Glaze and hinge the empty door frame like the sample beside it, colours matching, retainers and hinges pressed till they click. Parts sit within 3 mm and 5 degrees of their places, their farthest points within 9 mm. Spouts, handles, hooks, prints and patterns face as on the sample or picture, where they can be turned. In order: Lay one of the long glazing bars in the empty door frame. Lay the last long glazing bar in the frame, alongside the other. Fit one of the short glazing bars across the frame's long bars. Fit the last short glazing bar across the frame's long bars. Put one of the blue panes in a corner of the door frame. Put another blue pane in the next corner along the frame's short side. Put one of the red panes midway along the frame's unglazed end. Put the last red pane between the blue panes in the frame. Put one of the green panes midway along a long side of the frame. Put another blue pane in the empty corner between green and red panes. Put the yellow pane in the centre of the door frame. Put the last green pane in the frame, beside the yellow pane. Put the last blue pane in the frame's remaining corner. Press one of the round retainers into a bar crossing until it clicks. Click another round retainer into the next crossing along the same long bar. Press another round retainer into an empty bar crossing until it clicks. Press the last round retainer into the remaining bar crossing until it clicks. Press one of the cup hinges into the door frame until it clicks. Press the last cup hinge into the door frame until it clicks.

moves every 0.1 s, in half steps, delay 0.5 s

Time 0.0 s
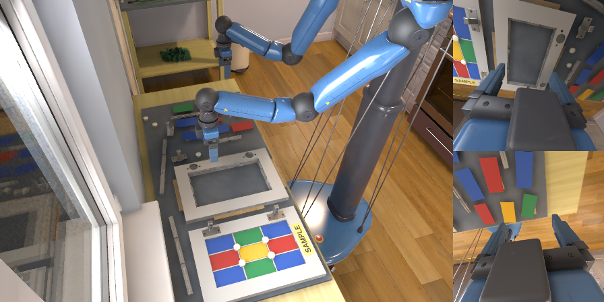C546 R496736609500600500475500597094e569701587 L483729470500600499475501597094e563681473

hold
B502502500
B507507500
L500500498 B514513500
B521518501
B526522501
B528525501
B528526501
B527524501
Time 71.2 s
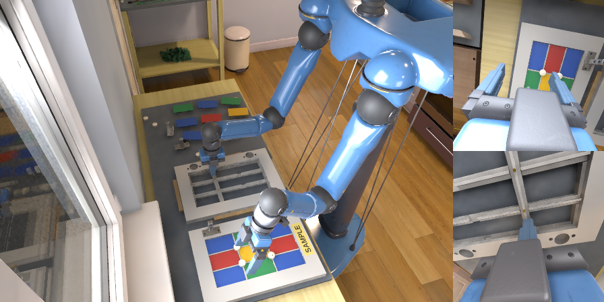C546 R483779486498600499403498474000e547742530 L511747374468592476472515595094e579743426

R531496398501500496500
R530500396503500495500
R523504414503500495500
R517508442
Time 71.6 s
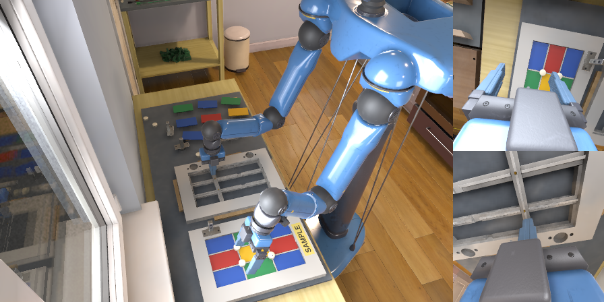C546 R483777485497600498403497474000e547742530 L511747374468592476472515595094e579743426

R509510472
R505514493
R500520500
R500526502
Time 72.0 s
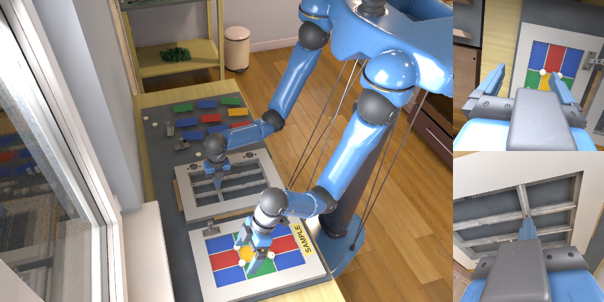C546 R489776465499600499403499474000e545737519 L511747374468592476472515595094e579743426

R500530502
R500540502
R500538502
R500532502
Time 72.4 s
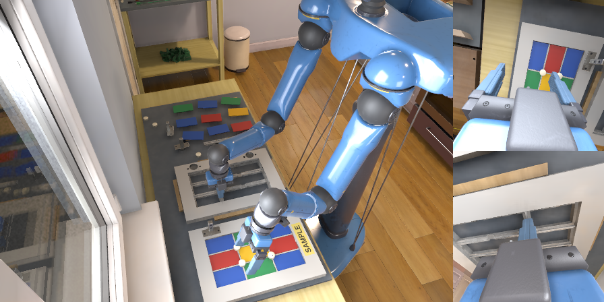C546 R491778456500600500403500474000e544734514 L511747374468592476472515595094e579743426

R500518502
R500504502
R500502502
hold
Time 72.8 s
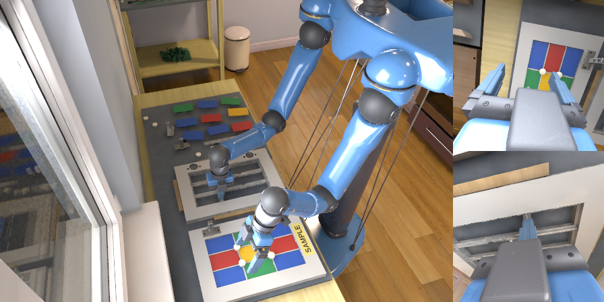C546 R491780456499600499403499474000e544734514 L512746375468591476472515595094e579743426

hold
hold
R500500502
R500492502e502492502 L500490500e500490500
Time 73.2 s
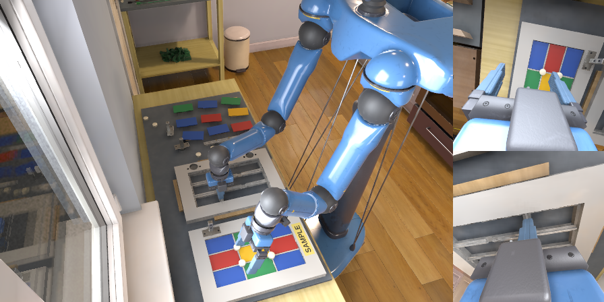C546 R491780456500600500403500474000e544735514 L511747374468592476472515595094e579743426

R500476502e500476502 L500474500e500474500
R500462500e500462500 L500462500e500462500
R500460500e500460500 L502462502e500460502
R500470500e500470500 L502470502e500470502
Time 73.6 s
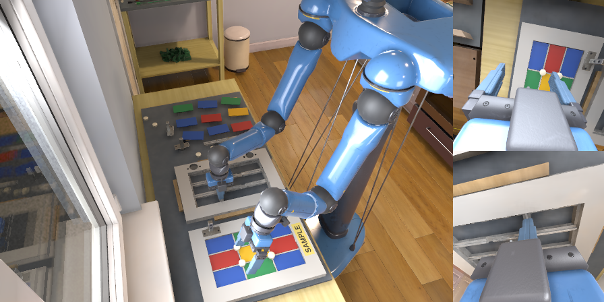C546 R491780456500600500403500474000e544735514 L511747374468592476472515595094e579743426

Re502486502 Le500486502
hold
R500500500
hold
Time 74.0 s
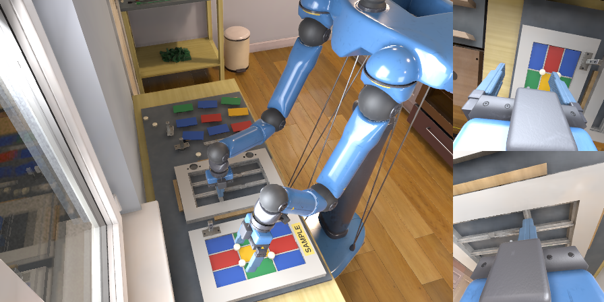C546 R491775456500600500403500474000e545730514 L511742374468592476472515595094e579738426

hold
R502484510
R501472526498502502531
R500476561493518507500
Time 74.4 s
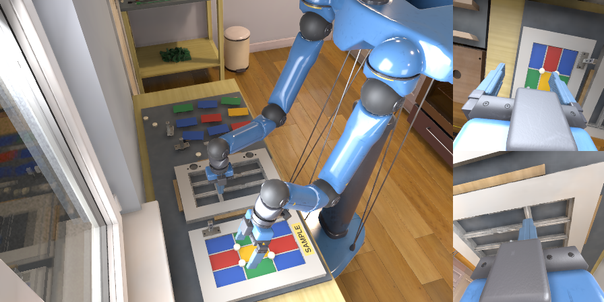C546 R491771457500600500403500474000e545726514 L511738374468592476472515595094e579734426

R499486594490536510500
R498494613492552510500
R499500616493562507500
R500502612493568504500
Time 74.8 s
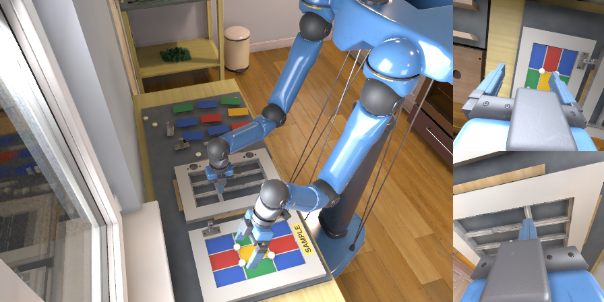C546 R491770457500600500403500474000e545726515 L511738374468592476472515595094e579734426

R501502608492572502500
R500502604494572501500
R500502604494572501500
R499502608494572501500
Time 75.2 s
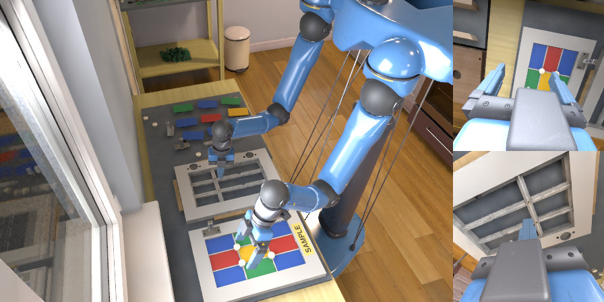C546 R491766472494600495400494493000e552734528 L511738374468592476472515595094e579734426

R500502610494570501500
R500502614494566499500
R502504612495558497500
R503514587499542494500
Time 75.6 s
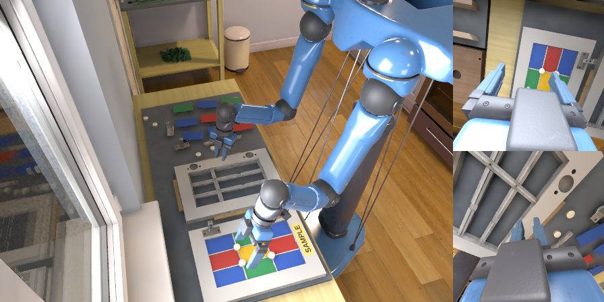C546 R491766497488599493411492544022e561740541 L511738374468592476472515595094e579734426

R504522558500526492500
R502520530502512491500
R500514510
R498508502502500498500
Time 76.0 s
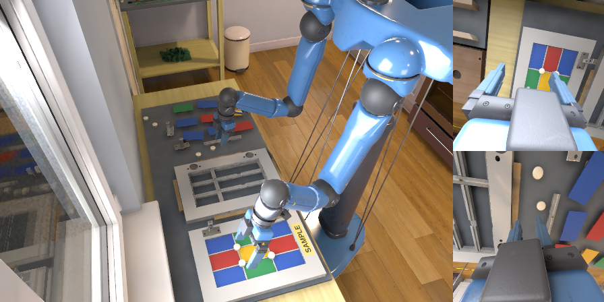C546 R491767524484599495451496587031e570741549 L511738374468592476472515595094e579734426

hold
hold
R502498500
R502502500
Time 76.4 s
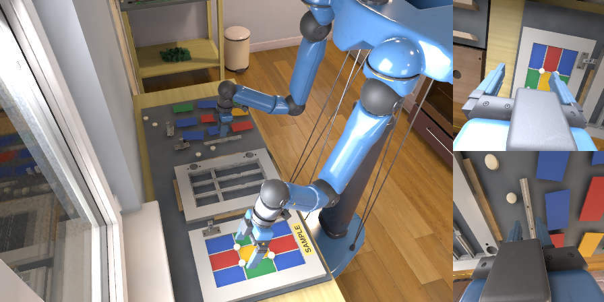C546 R492770538489599498472499596031e572742551 L511738374468592476472515595094e579734426

R502514500501500496500
R502528502502500491500
R504542501502500487500
R504550501502500487500
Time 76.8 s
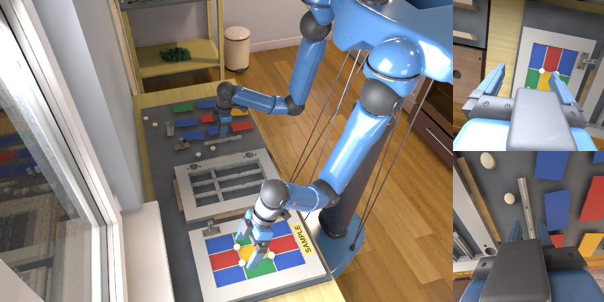C546 R492771538490599498472499596031e571742551 L511738374468592476472515595094e579734426

R502538502500502492500
R502522502
R502508500500500500500
R502502500
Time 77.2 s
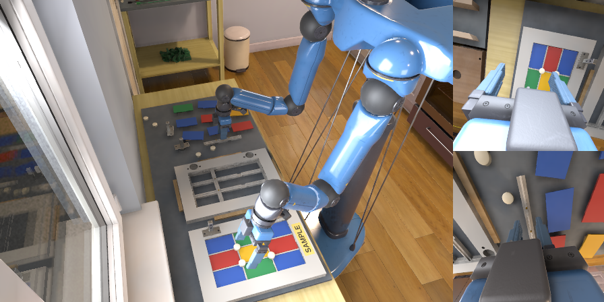C546 R492776538495600499472499596031e571742551 L511738374468592476472515595094e579734426

hold
R500500500500500500469
hold
hold
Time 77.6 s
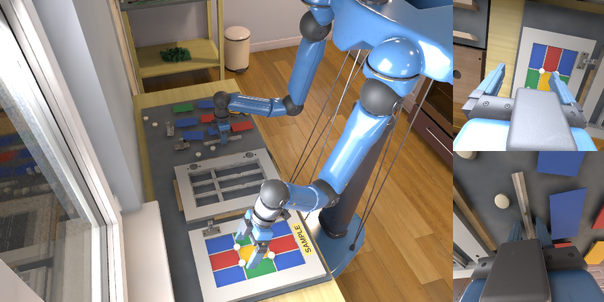C546 R493783538500600500473500596031e570742551 L511738374468592476472515595094e579734426

hold
hold
hold
hold
hold
